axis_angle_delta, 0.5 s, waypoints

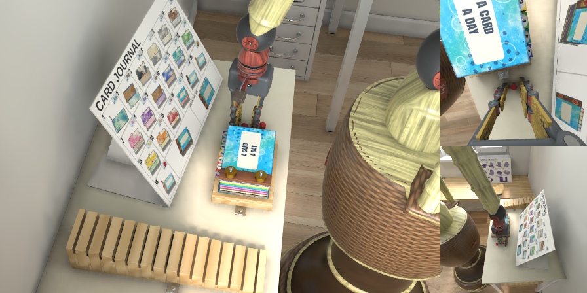R 410 44 821, 0 0 -100, 99 13 0, 28. Camera 99 953 1876, 24 -59 -77, -90 -43 5

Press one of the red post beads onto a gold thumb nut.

position: 0.0 0.0 0.0; gripper: 0.0
